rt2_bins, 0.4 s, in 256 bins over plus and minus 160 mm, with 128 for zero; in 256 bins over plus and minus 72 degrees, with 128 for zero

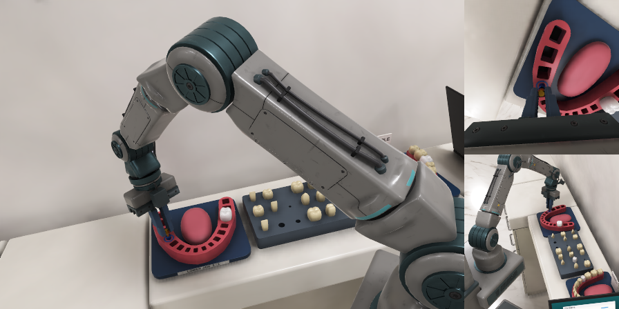R 606 18 77, -19 5 -98, -19 -98 -1, 11. Base. Camera 77 379 627, 54 -66 -52, -81 -58 -11

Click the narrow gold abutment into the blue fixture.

0 126 126 129 128 128 128 255 128 128 128
